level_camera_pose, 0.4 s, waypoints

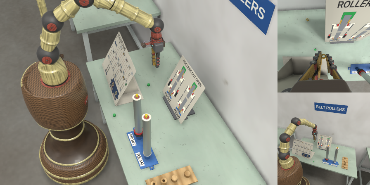R 68 1283 1438, 1 100 0, 33 0 -94, 15. Base. Camera 1539, -2 73 68, 100 3 0
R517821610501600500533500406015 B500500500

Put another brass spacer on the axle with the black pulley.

R510796582501600500533500406007
